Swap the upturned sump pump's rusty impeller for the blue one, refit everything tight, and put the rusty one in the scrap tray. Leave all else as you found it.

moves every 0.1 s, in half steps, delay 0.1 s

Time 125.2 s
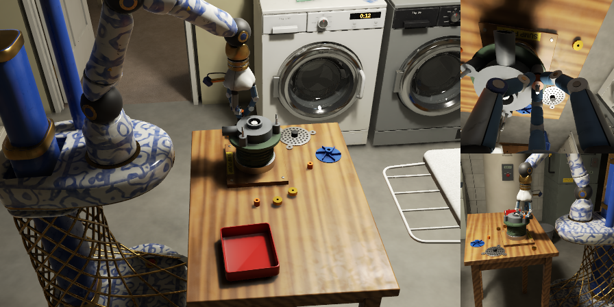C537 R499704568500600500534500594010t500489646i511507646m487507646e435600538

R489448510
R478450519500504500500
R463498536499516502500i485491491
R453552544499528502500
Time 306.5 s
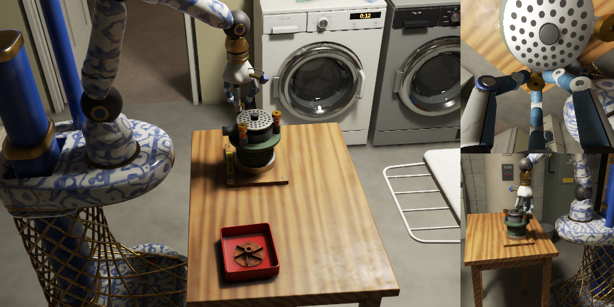C537 R499698568500600500407500464019t500480646i515508646m485508646e429597550

R503502502500490500500t500499500i501500500m499500500
R502504504500482500500t500498500i502500500m499500500
R502504501500458500500t500497500m499500500
R502502501500432500500t500497500i502499499m498501499
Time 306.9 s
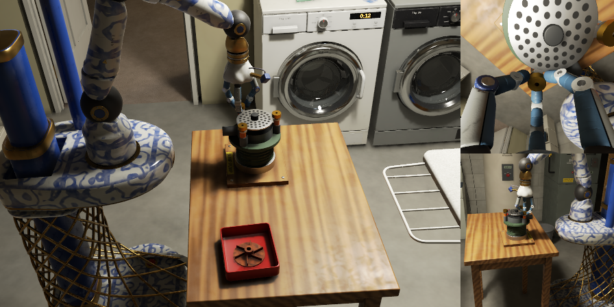C537 R499699569500600500410500457024t500479646i517511647m483509646e429597550

R502500501500410500500i503499499m497502499
R500500500500396500500t500500499
R498498499500392500500t500501500m499501500
R498498499500390500500i501501500m499501500
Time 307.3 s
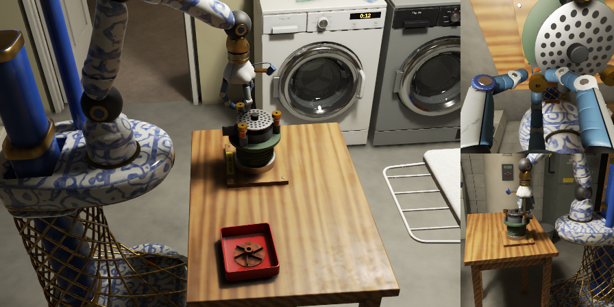C537 R500699569500600500453500412029t500477645i519510646m481510646e430598550

R500500500500390500500t500499501i502502501m498501501
R500500500498392499500t500498501m498502501
R500500500500392500500
R500498500500392500500i501501500
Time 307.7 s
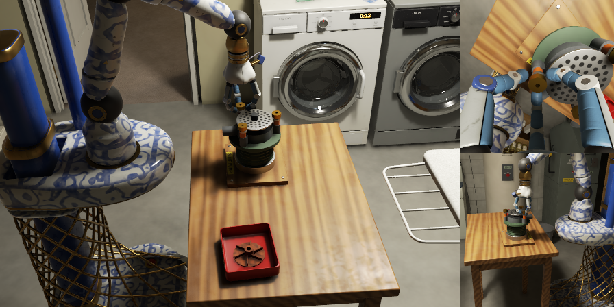C537 R500699569500600500534500406031t500477646i521511647m479511646e430597549

R501498498500392500500t500499500
R500500500500392500500
R500500500500392500500i500501500
R500500500500392500500
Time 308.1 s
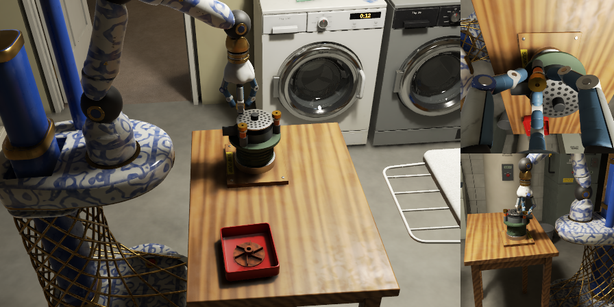C537 R500698569500600500592500461034t500475646i522512647m478512646e430598547

R500500500500392500500
R500500500498392499500
R500498500498392499500
R500498500499392502500
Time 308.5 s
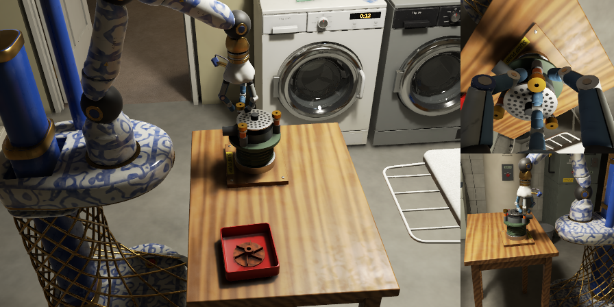C537 R500699569500600500591500542034t500475646i522513647m478512646e430598546

R500500500499392502500
R500500500500390500500
R500498500500392500500
R500498500500392500500
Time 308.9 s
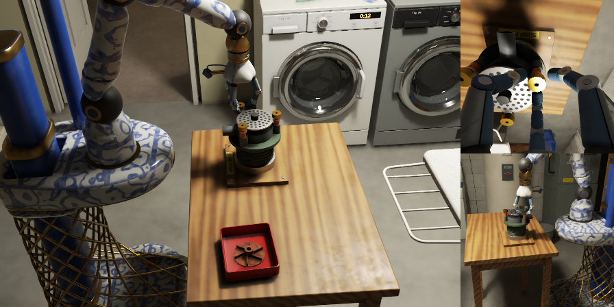C537 R500698569500600500530500596034t500475646i522513647m478512646e431598544

R500500500500392500500
R500500500500392500500
R501500498500392500500
R501500498500392500500e505504482
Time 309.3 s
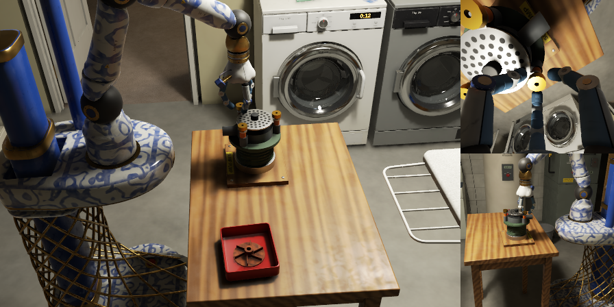C537 R500698569500600500450500587034t500475646i522513647m478512646e432598542

R500498500498392499500
R500498500498392499500
R499500502500392500500
R500500500500394500500
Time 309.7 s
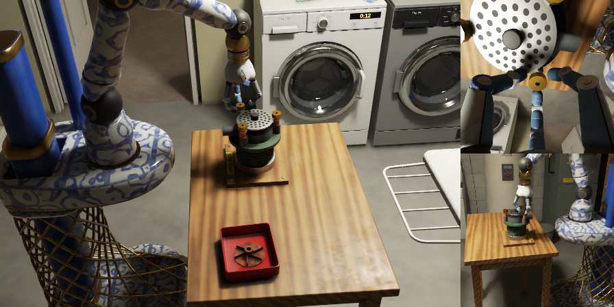C537 R500698569500600500402500522034t500475646i522513647m478512646e433599539

R498500499500410500500e514508464
R498502499499424502500e535528418
R501500498499432502500e556556382
R504496498501456498500e543550406
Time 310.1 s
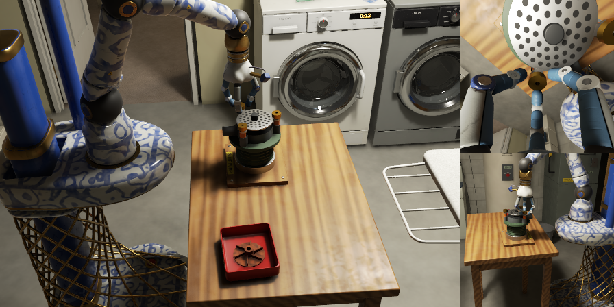C537 R499698569500600499412499453034t500475646i522513647m478512646e437602529

hold
hold
hold
Rt500501500i499499500m501499500
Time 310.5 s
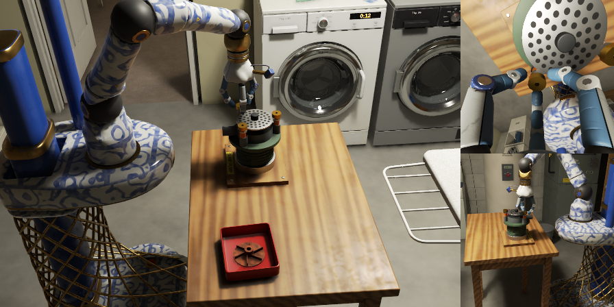C537 R500698569500600500422500437034t500475646i522513647m478512646e442608517

Rt500504500i496497500m504498500
hold
Rt500504500i496497500m504498500
Rt500504500i495498500m504498500
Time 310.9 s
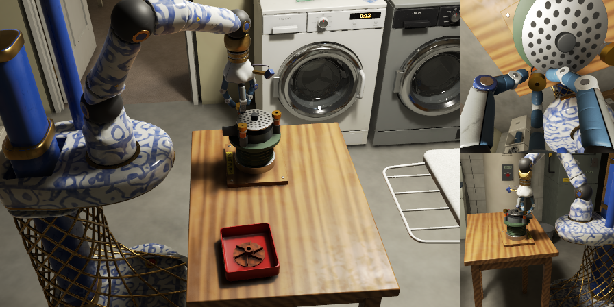C537 R500698569500600500422500437028t500478646i519511647m481511647e442608517

Rt500504500i495498500m504498500
Rt500502500i499500500m501500500
Rt500504498i493496496m507496496
Rt500510495i486492492m514492492
Rt500514493i480489488m520489488
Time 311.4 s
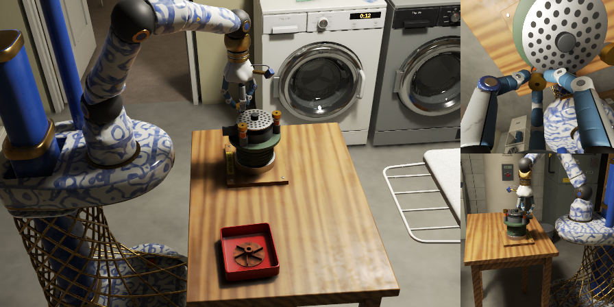C537 R500698569500600500422500437022t500481647i517509647m483510647e442608517

R500498500500502500500i481490489m519489489
R500498500500536500500e502504497
R500498500500580500500
R500498500502602501500
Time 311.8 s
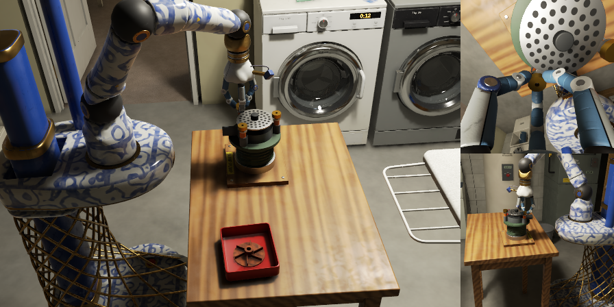C537 R500698569500600500415500447020t500482646i516508646m484509646e443609517

R499500502500608500500
R499498502500608500500
R499498502501608498500
R500500500501606498500
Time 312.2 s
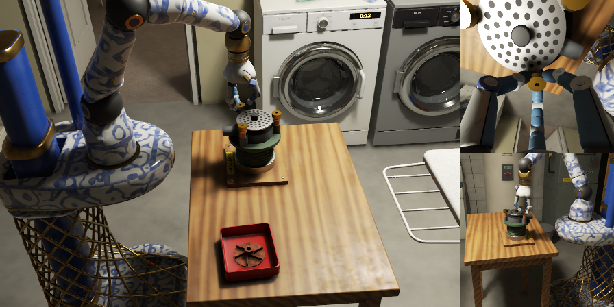C537 R500698569500600500403500524020t500482646i516507646m485509646e438603526

R500500500500608500500i480493490m517488490
R502498501500608500500
R502498501500606500500
R500500500500606500500
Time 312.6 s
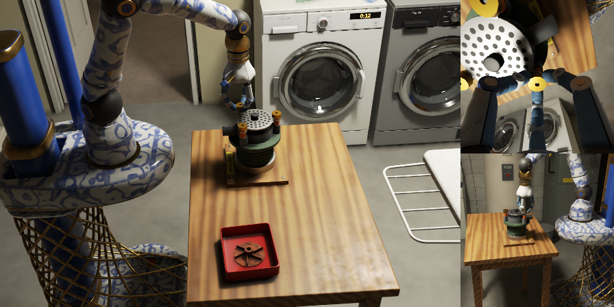C537 R500698569500600500451500587020t500482646i516507646m485509646e434600534

R502500501500608500500
R502500501500608500500
R500500500501608498500
R500500500501606498500
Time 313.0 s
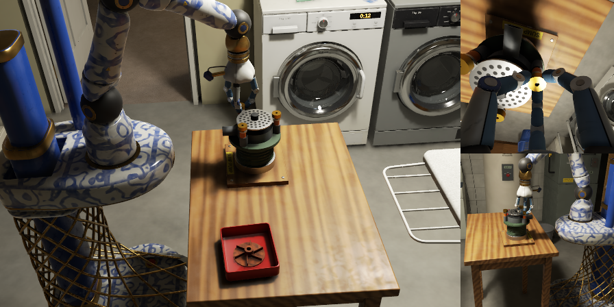C537 R500698569500600500531500595020t500482646i516508646m485509646e433599539

R500500500500606500500
R502500501502608501500
R500500500502608501500
R500500500500608500500i481494490
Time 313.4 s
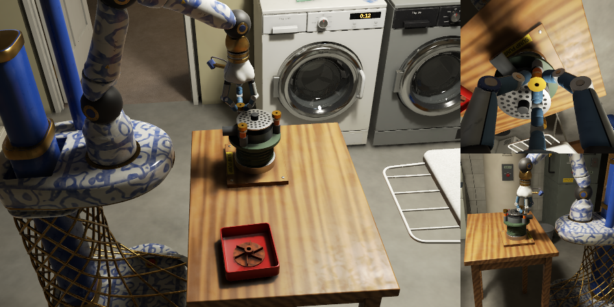C537 R500698569500600500591500542019t500482646i515508646m484509646e432598543

R500500500500608500500
R500500500500608500500
R500500500500608500500
R500500500500608500500
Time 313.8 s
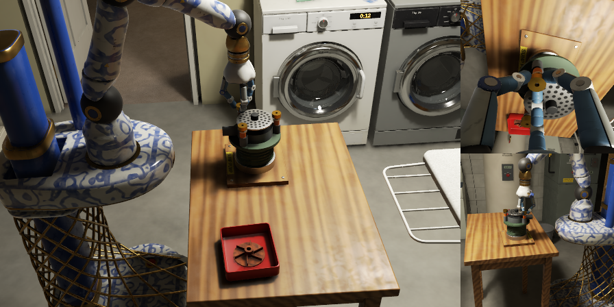C537 R500698569500600500593500462020t500482646i515508646m484509646e431598545

R498500499500608500500
R498500499500608500500
R498500499500608500500
R498500499500606500500
